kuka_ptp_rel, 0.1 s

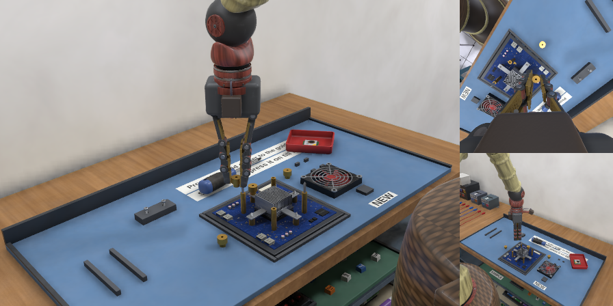R joints -24 11 36 100 0 32 -123, 490 201 122, 1 0 -100, 55 83 1, 16. Torso joints 253. Camera -304 622 596, 80 -41 -43, -48 -88 -4

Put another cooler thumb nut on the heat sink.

PTP_REL {A1 -0.08, A2 -0.42, A3 0.65, A4 0.87, A5 -0.25, A6 -1.23, A7 -7.85}
GRIP(7.9)
